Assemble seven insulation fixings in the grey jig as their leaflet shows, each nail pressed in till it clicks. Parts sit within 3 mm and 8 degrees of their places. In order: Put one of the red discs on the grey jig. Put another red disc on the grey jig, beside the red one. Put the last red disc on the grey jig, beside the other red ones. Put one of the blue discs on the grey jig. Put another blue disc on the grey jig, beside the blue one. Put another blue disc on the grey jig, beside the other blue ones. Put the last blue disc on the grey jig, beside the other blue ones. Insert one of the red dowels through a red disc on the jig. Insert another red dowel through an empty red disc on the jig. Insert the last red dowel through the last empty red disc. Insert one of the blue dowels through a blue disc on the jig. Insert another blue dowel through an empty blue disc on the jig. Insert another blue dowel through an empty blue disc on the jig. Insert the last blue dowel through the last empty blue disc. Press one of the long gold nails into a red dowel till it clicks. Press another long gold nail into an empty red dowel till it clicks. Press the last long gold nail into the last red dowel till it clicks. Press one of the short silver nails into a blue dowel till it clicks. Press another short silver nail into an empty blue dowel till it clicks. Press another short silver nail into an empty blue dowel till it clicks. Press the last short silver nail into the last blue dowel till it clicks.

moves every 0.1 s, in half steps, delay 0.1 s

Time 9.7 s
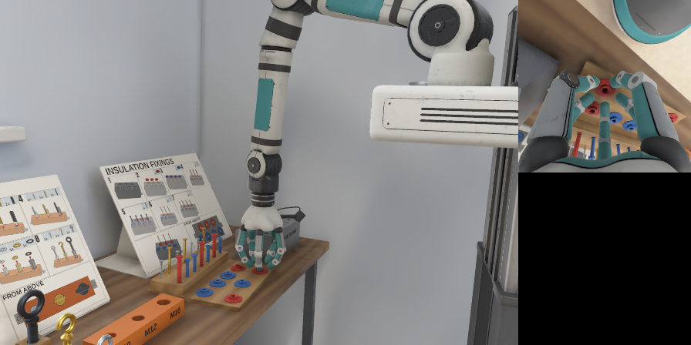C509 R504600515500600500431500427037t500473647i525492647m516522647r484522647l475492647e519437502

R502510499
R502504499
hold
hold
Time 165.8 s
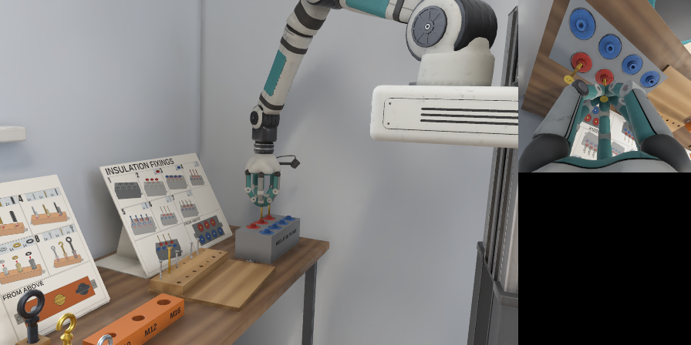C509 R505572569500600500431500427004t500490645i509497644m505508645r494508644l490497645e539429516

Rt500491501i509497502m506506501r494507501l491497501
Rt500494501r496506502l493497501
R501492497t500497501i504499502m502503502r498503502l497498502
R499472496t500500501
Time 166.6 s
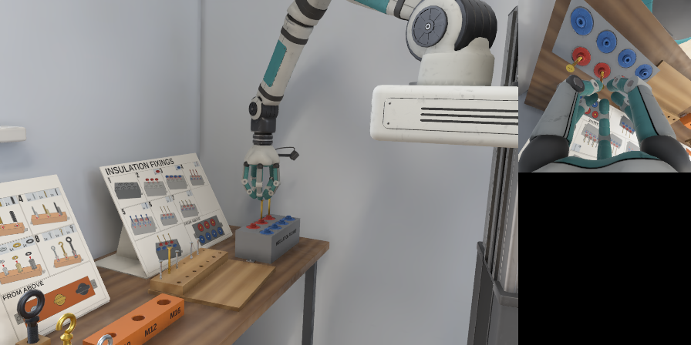C509 R502565566500600500431500427022t500481646i518494646m511515646r488515646l482494647e539423512

R437492415498498501500
R436500411
R437498413500498500500
R437498413500498500500
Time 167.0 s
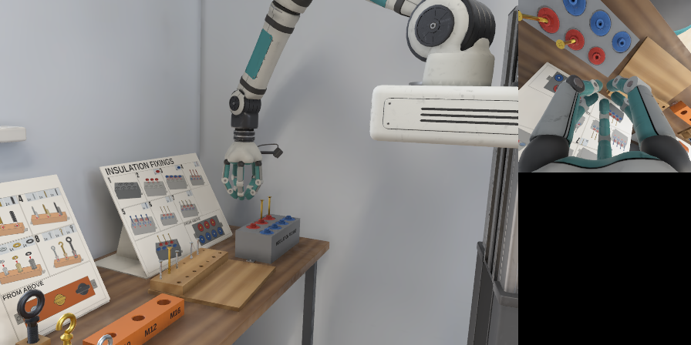C509 R489562548500600500432500427022t500481646i518494647m511515646r488515646l482494647e531418502

R437498413
R438498412498498501500
R437498413
R437498413
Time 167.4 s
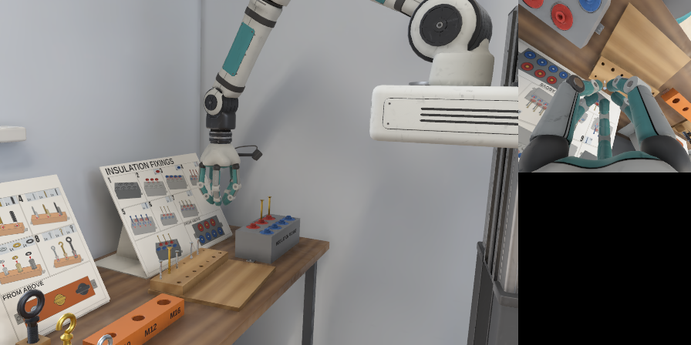C509 R474562528500600500433500426022t500481646i518494647m511515646r488515646l482494647e523417492

R437500413500498500500
R437498413
R437498415499496503500
R445504423
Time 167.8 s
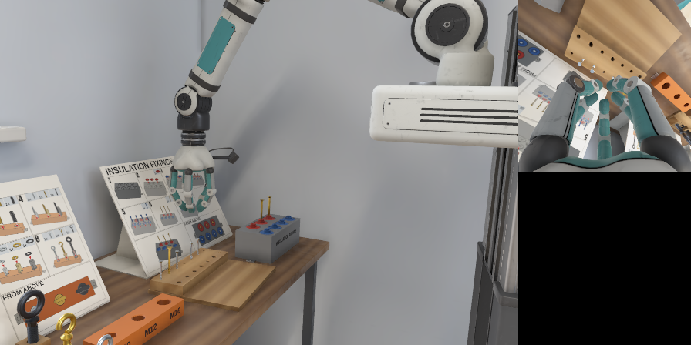C509 R458562507501600501434501425022t500481646i518494647m511515646r488515646l482494647e514419478

R453512432
R468524456
R484528480
R498520494
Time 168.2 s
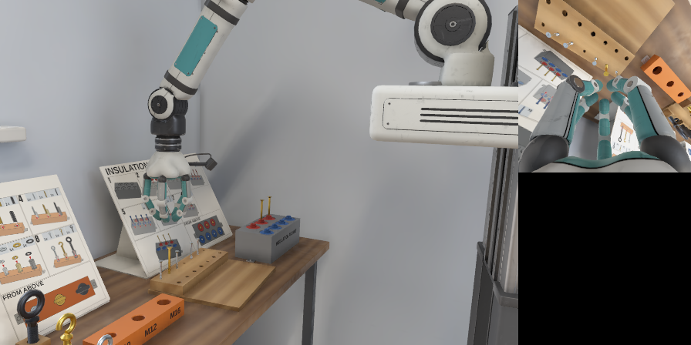C509 R449566494500600500435500424022t500481646i518494647m511515646r488515646l482494647e509424473

hold
hold
hold
hold
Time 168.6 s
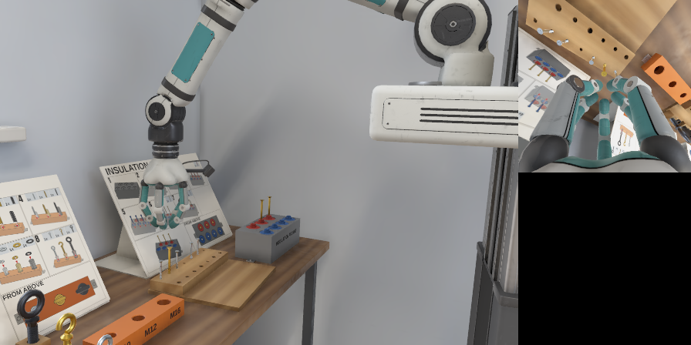C509 R448568494500600500435500424022t500481646i518494647m511515646r488515646l482494647e508425473

hold
hold
R504498505
hold
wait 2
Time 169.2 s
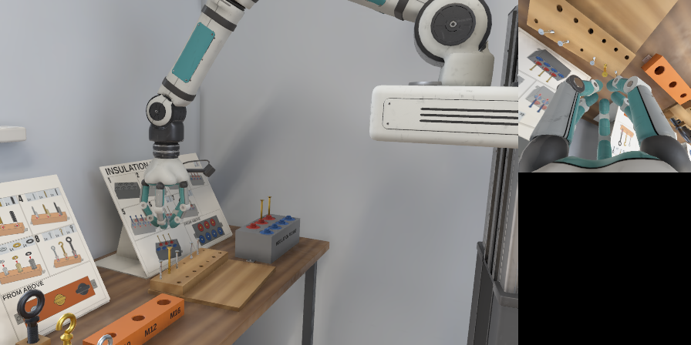C509 R448568494500600500435500424022t500481646i518494647m511515646r488515646l482494647e509425474

R510524503
R513548506
R513558506
R508556505
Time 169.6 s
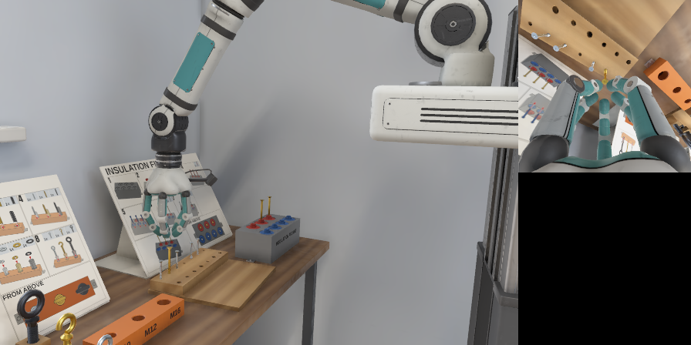C509 R450576495500600500435500424022t500481646i518494647m511515646r488515646l482494647e506430475

R505542502
R504524500
hold
R503500501
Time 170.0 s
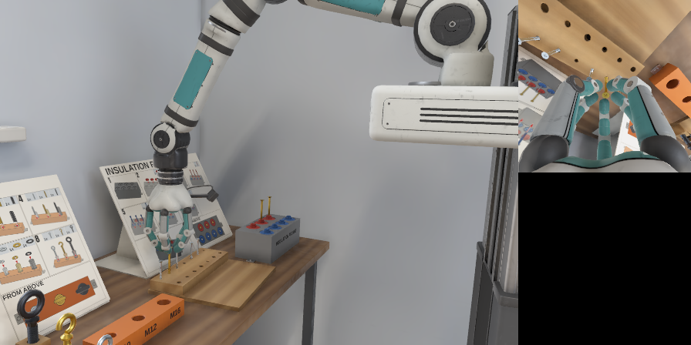C509 R451583495500600500435500424022t500481646i518494647m511515646r488515646l482494647e504435476

hold
Rt500503500i497501500m498498500r502498500l503501500
Rt500505500i495501500m497496500r503497500l504502500
Rl505502500
Rt500505500i495501500m497496500r503497500l505502500
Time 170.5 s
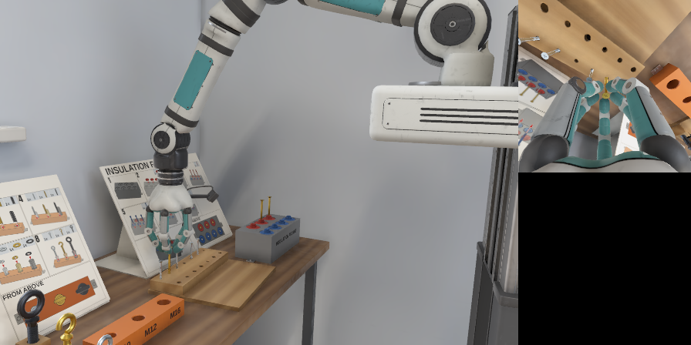C509 R451583495500600500435500424015t500485647i514495647m509512647r490513646l485495647e504435476

Rt500504500i496501500m497496500r502497500l505501500
Ri497501500r502497500
Rt500503498i495502497m497496497r502497498l505502497
Rt500508495i488504492m492490492r507490493l513504492
